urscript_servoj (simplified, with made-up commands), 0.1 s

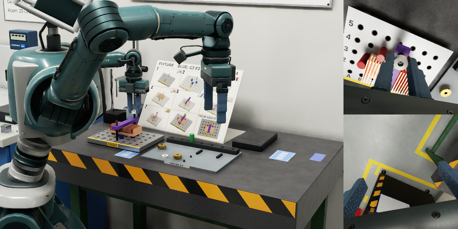R joints -20 135 31 102 -49 85 -150, 411 -304 323, 0 0 -100, 0 100 0, 110. L joints 120 104 -117 111 -95 94 69, 305 505 115, 0 0 -100, 87 -50 0, 21. Torso joints 363. Base. Camera 88 -1490 659, 17 95 -27, 98 -18 0
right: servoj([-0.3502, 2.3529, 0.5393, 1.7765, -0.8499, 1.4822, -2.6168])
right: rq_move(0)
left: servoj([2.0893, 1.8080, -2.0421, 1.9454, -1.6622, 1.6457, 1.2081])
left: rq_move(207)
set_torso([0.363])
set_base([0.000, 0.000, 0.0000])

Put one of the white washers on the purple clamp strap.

left: servoj([2.0748, 1.8086, -2.0575, 1.9440, -1.6705, 1.6163, 1.2073])
left: rq_move(254)
set_base([0.000, 0.000, 0.0001])
